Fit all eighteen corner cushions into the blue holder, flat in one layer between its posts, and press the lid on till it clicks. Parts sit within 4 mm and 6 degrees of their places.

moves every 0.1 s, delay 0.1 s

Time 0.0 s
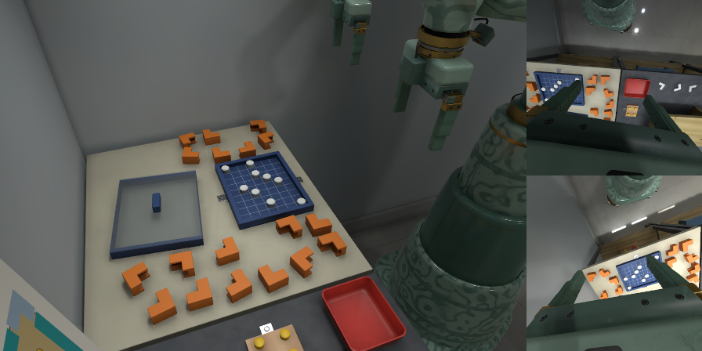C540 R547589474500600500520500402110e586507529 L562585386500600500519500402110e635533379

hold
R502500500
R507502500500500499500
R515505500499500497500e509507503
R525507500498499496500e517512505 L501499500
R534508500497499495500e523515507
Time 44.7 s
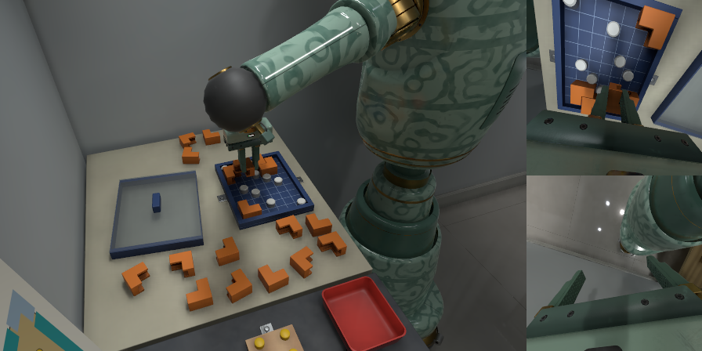C540 R618683533519596481436497423110e670596560 L489652440500600500406500465022e489567374

L496490517495498497500
L491489532491495494500
L487491546487493492500
L485495555484492491500
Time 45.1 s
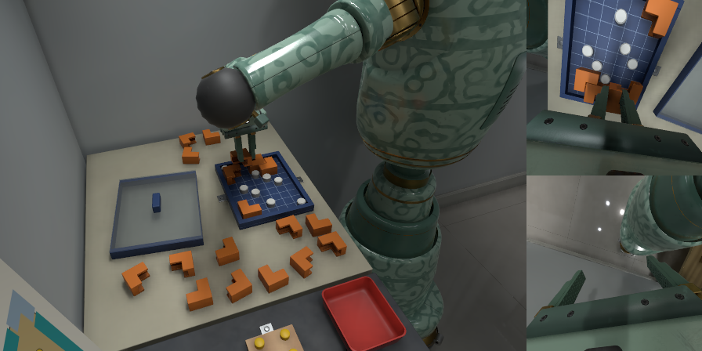C540 R618683533519596481436497423110e670596560 L486648449507599491408502460022e484570382

L485501556483492491500
L487507551485493492500
L489511542488495494500
L493511528492496496500
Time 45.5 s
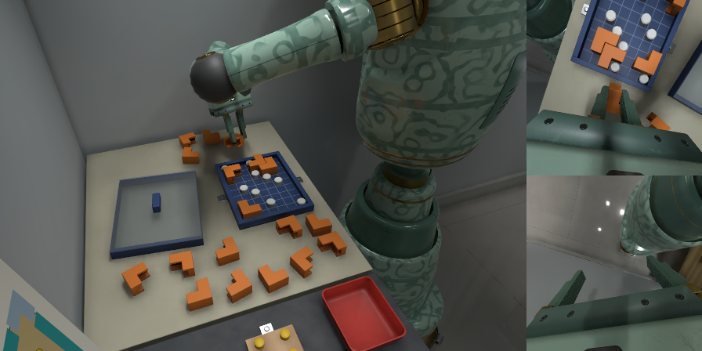C540 R618683533519596481436497423110e670596560 L480649471521593470414503450022e476577415

L496512515495498498500
L498521505498499500500
L500529501
L500522499
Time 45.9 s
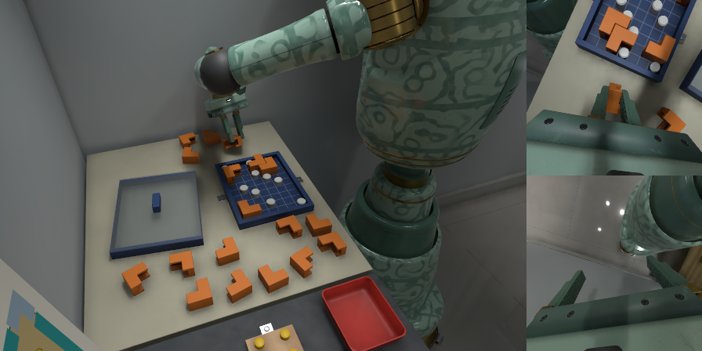C540 R618683533519596481436497423110e670596560 L478656478525590464415502447022e478581430

hold
hold
L500502499
hold
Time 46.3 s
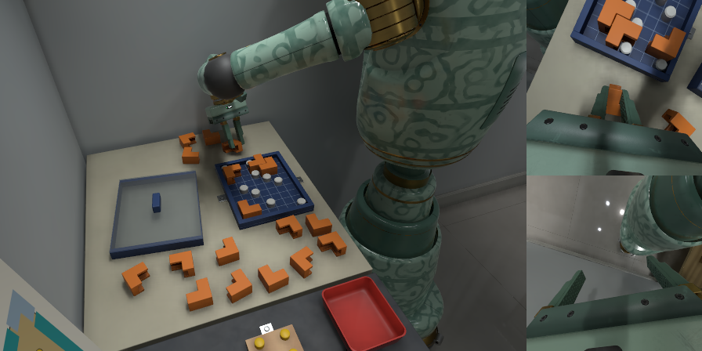C540 R618683533519596481436497423110e670596560 L478659478524590465415502447022e479584431

hold
hold
L500499499
L500498499
L500499499
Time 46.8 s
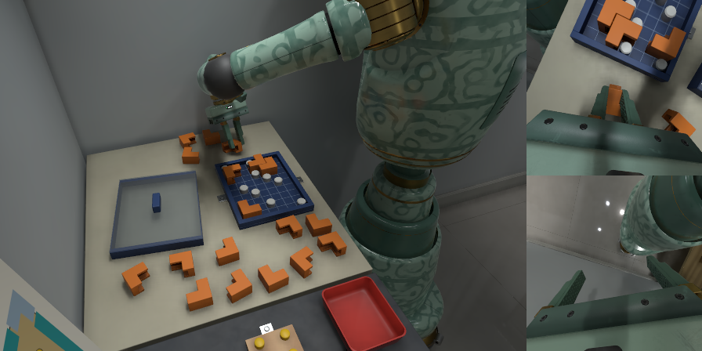C540 R618683533519596481436497423110e670596560 L478659478524590465415502447022e479584431

L501501500
L501502500
L500501500500500500514
hold
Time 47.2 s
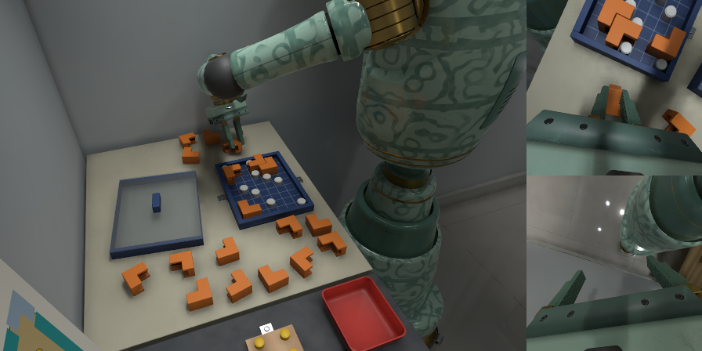C540 R618683533519596481436497423110e670596560 L478660478524590465415502447022e479584431

hold
hold
L500497500
L498487504
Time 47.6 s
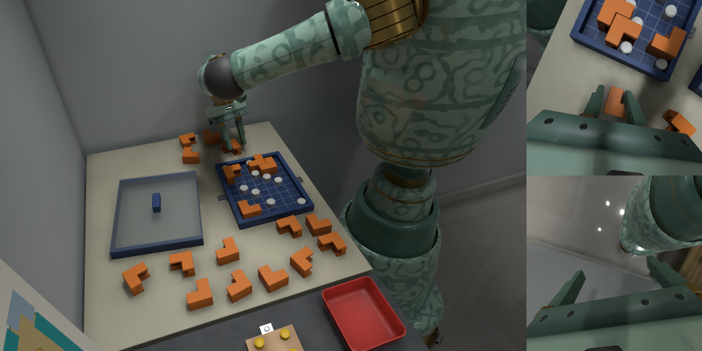C540 R618683533519596481436497423110e670596560 L478660478524590465415502447036e480584431

L495478507
L496482505
hold
hold
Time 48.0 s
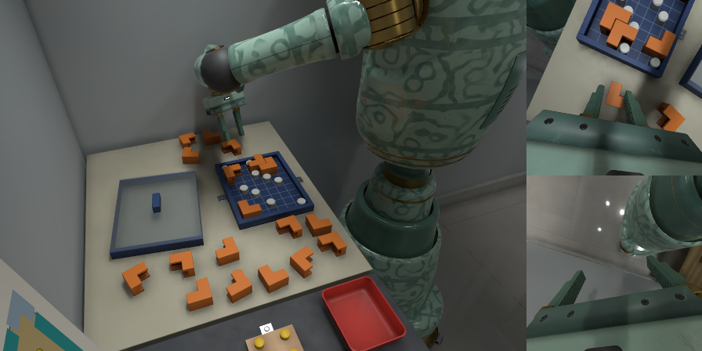C540 R618683533519596481436497423110e670596560 L476653479524590465415502447036e478580431

L500500500
L501500500502500501500
L503503496513500509500
L504506492523500516500
L505508490526500517500
